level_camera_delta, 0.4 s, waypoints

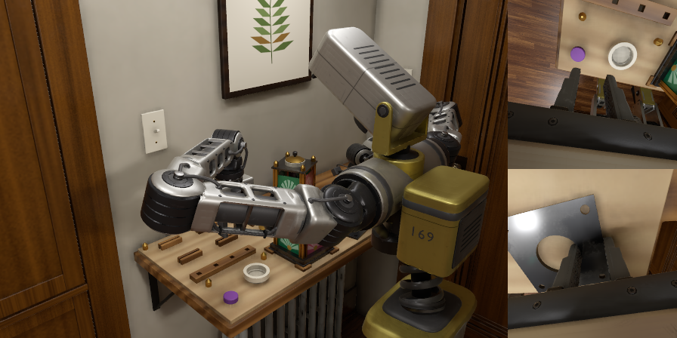R 304 678 1260, 0 100 0, 61 0 79, 31. L -64 518 918, 0 100 0, 73 0 68, 32. Base. Camera 702, -1 37 93, 100 2 0

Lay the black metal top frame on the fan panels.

R500470500500499500494 L500500500500501500500 B499500500
